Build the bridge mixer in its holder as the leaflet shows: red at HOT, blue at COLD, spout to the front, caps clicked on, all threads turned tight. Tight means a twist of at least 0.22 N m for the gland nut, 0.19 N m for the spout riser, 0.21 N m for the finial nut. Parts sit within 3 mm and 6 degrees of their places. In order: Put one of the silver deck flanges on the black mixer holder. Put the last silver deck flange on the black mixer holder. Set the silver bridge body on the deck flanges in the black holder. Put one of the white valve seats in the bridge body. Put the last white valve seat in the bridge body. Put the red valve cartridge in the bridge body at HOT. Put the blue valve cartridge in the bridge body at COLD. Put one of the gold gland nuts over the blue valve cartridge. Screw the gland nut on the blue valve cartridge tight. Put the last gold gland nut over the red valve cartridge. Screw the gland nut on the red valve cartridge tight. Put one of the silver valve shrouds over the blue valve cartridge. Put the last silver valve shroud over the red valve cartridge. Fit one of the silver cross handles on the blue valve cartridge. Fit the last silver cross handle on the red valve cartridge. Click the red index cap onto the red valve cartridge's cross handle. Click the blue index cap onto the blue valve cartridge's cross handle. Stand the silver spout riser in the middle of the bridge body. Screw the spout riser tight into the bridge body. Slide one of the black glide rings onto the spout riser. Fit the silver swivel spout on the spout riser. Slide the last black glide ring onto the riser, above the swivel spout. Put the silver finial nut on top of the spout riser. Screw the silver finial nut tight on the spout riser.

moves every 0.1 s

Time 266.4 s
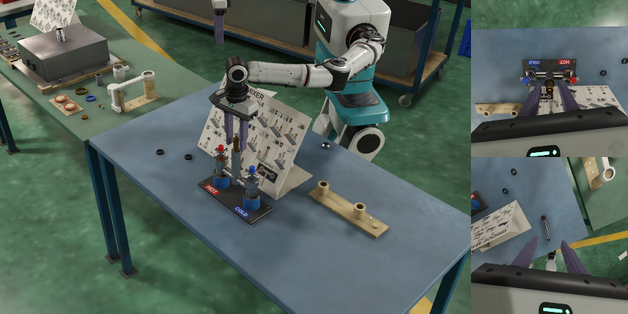C537 R483710710500600500485500599062e525665768 L499737578500600500423500564043e572684593

L500461500
L500474500
L500492501
L500503500
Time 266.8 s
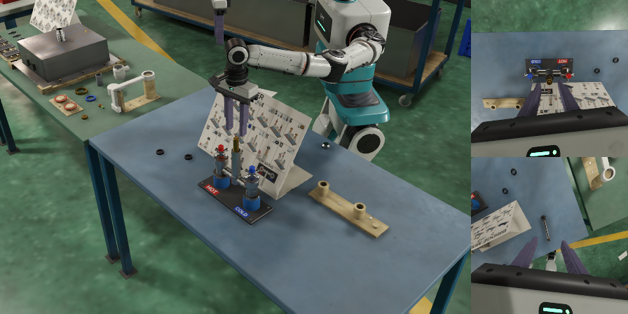C537 R483710710500600500485500599062e525665768 L499726578500600500424500564043e570679595

hold
hold
hold
B500500502
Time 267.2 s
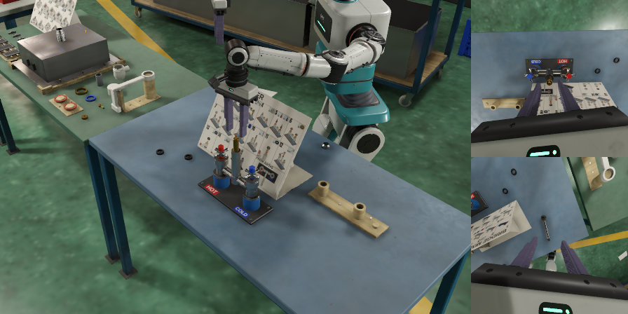C537 R483710710500600500485500599062e525665768 L499727578500600500423500564043e570679595

B501500509
B501500519
B502500529
L502500499 B503500537
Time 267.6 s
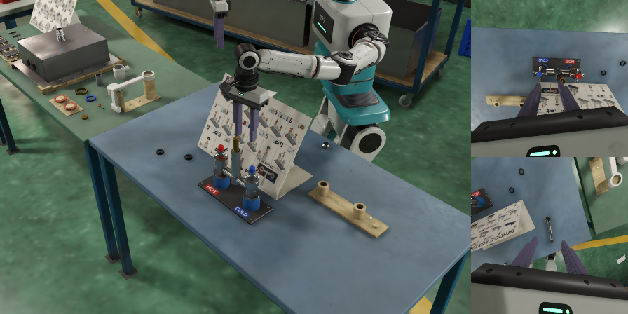C537 R483710701500600500479500598062e522665763 L509727570500600500419500559043e576679593

R500500499 B503500546
R500500499 L501500499 B504500554
B504500561
R500500499 B505500566
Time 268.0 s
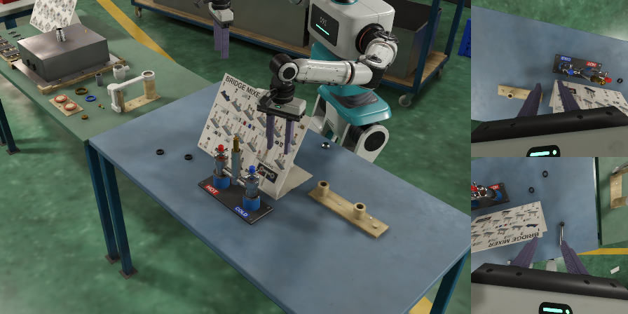C537 R487710677500600500462500593062e514665747 L535727553500600500410500544043e596679587

R500500499 B505501571
B506501575
L501501499 B506500578
B505500579
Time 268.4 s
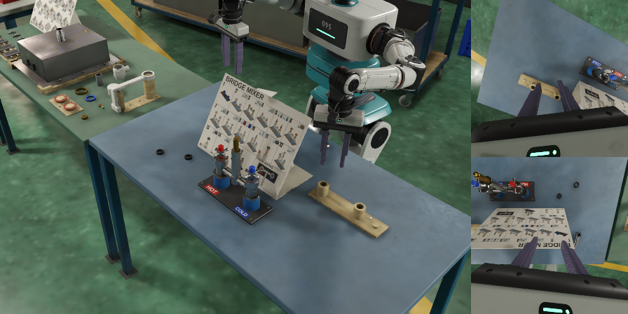C537 R498710647500600500442500581062e509665721 L573727537500600500402500522043e625679585

B505501579
B506501578
L500500500 B506500575
R500500500 B505500571
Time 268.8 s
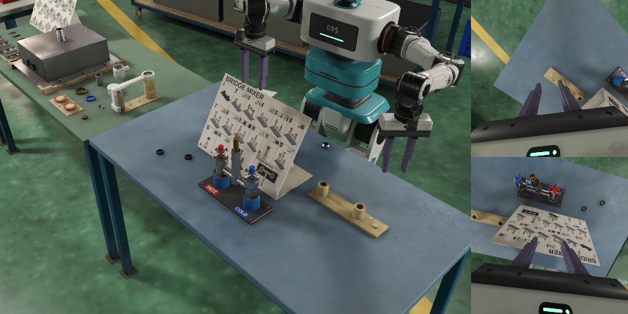C537 R516710620500600500424500565062e509665694 L615727531500600500400500499043e654679590

B504500567
B504500561
R500500500 L500500500 B504500554
B504500546
